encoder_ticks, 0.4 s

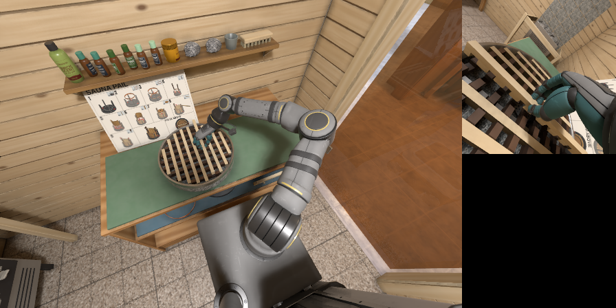R joints 60 70 76 100 -30 54 -74, 467 73 110, 1 10 -100, 1 100 10, 8, tips 13 30 104, 20 51 105, 6 51 105. Torso joints 521. Base. Head -22 56. Camera 5 132 720, 51 -21 -83, -37 -93 0
2733,2847,2917,3191,1710,2660,1201,8,13,30,104,20,51,105,6,51,105,521,0,0,2048,1798,2689

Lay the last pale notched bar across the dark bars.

2731,2850,2915,3196,1707,2657,1197,0,14,44,99,19,43,102,5,44,102,521,0,0,2048,1798,2689
